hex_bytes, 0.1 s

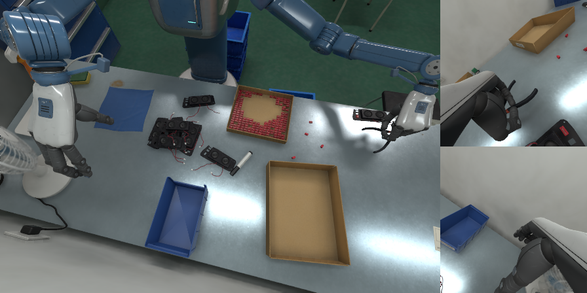R -363 515 216, 0 100 0, -22 0 -98, 136, tips 21 -15 175, 30 148 177, 6 149 178, -18 150 173, -40 147 146. L 679 785 380, -1 100 -3, 24 3 97, 0, tips 25 -55 153, 26 -80 156, 9 -64 89, -14 -60 80, -31 -59 72. Camera 830, -2 93 38, 100 2 0

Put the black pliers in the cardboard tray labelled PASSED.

7FF8008008008008000008008008008008008008008008008008008008008008008017FC7C4800800800FFF800800800800800800800800800800800800800800800
